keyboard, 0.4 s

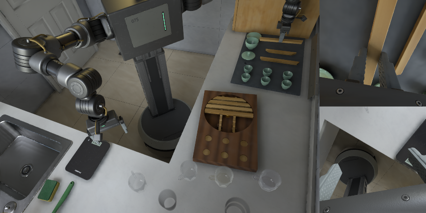R -314 713 436, 0 100 0, -94 0 -35, 110. L 630 896 1150, 0 100 0, -37 0 -93, 20. Base. Camera 1010, -12 78 61, 99 16 0

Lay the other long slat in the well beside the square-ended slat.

L> a71 r1 s86 q1 x4
